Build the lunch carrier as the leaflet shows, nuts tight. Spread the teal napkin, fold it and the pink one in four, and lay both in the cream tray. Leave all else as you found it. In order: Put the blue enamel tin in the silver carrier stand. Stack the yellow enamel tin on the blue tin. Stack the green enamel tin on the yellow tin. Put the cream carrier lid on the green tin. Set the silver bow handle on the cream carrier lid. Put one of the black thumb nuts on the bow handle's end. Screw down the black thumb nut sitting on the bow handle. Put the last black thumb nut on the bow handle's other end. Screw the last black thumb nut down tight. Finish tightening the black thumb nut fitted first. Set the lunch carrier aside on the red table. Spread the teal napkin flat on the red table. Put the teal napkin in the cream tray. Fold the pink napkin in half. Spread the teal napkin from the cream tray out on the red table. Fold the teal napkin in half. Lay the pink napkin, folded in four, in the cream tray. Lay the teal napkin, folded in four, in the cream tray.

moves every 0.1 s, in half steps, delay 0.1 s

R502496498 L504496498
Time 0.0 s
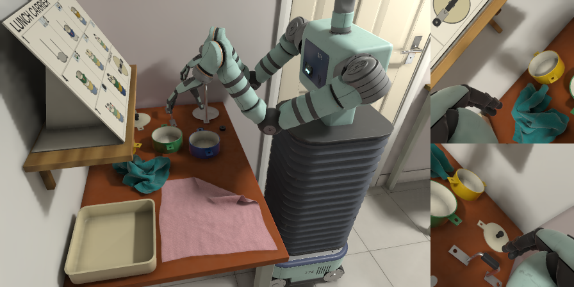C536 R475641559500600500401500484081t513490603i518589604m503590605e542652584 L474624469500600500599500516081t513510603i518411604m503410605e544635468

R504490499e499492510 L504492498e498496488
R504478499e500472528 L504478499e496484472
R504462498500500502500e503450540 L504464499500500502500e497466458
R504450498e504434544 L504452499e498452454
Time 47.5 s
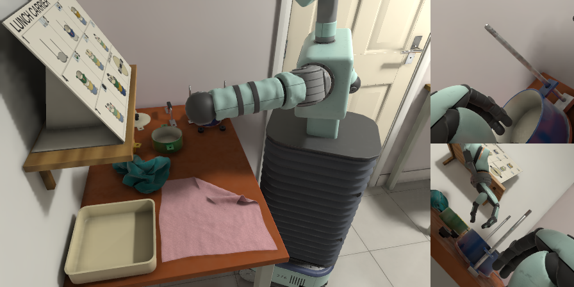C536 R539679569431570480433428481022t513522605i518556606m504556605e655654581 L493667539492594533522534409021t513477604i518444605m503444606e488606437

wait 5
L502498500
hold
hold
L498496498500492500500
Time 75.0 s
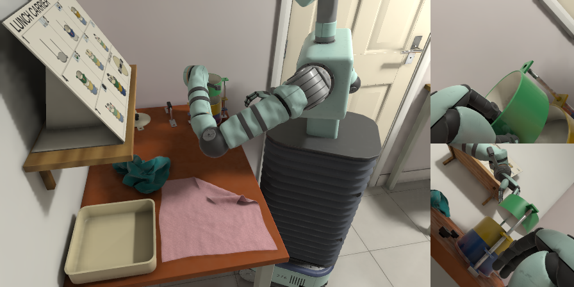C536 R539679569431570480433428481022t513522605i518556606m504556605e655654581 L487644540504593537492537408000t513468604i518457605m504455605e497633435

L504508499
L504506499
L502502498
hold
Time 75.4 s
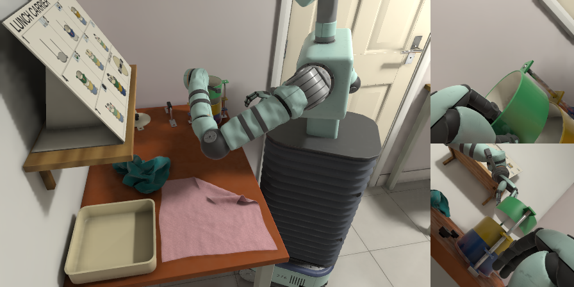C536 R539679569431570480433428481022t513522605i518556606m504556605e655654581 L487646540504593537492537408000t513468604i518457605m504455605e498635435

hold
hold
L502512500502500500500
L502526500502500498500
L502528500
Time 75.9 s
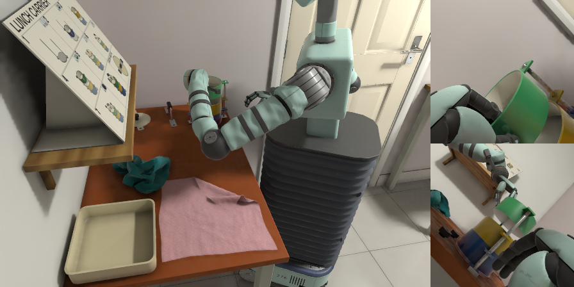C536 R539679569431570480433428481022t513522605i518556606m504556605e655654581 L487648540504593537492537408000t513468604i518457605m504455605e499636435

L502522498
L502514498
L502508498
L502504500
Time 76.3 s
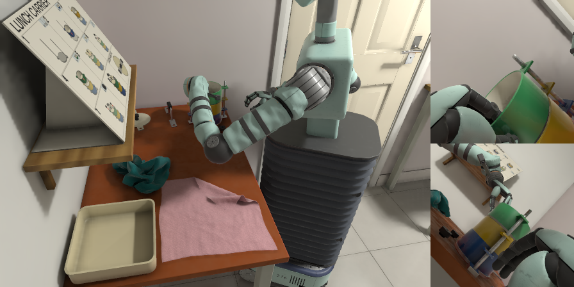C536 R539679569431570480433428481022t513522605i518556606m504556605e655654581 L487654540505593537492538408000t513468604i518457605m504455605e501639434

hold
hold
Lt503488495i499507497m500505498
Lt501496499i499502499m500502499
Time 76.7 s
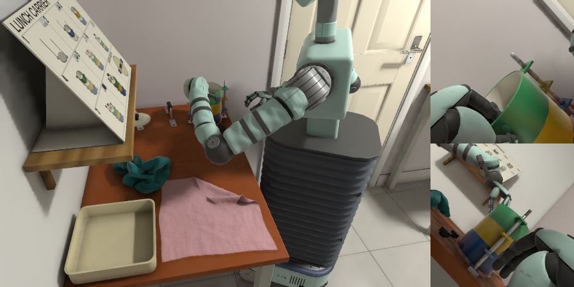C536 R539679569431570480433428481022t513522605i518556606m504556605e655654581 L487654540505593537492538408000t513468604i519457605m504455605e501639435

L502496498t500501500i500499500m500499500
Lt500501500i500499500m500499500
Lt500502500i500498500m500498500
Lt500502500i500498500m500498500
Lt500506500i500493500m500494500
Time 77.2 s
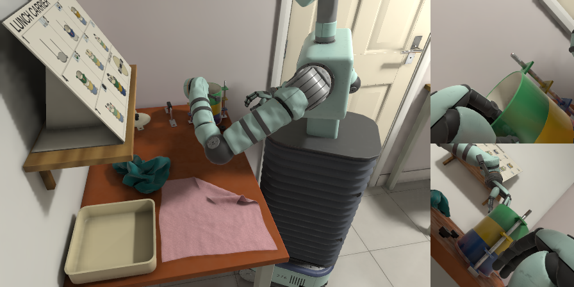C536 R539679569431570480433428481022t513522605i518556606m504556605e655654581 L487654540505593538492538408004t513470604i518454605m504453606e501639434

Lt500508500i500490500m500492500
Lt500506500m499493500
hold
hold
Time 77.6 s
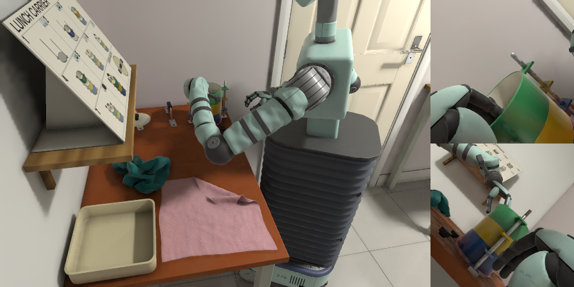C536 R539679569431570480433428481022t513522605i518556606m504556605e655654581 L487654540505593538492538408019t513477604i518445605m504445605e501639434

Li499499500
Lt499500500
hold
L502494500
L502484500
L502472498
L502456498
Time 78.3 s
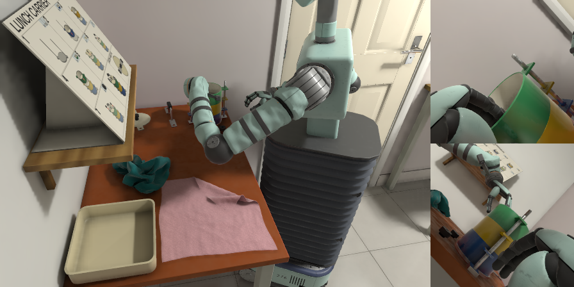C536 R539679569431570480433428481022t513522605i518556606m504556605e655654581 L487653540505593538492538408021t512478604i517444605m503444606e501639435

L502442500
L502436500e483470506
L502436498
L502448498
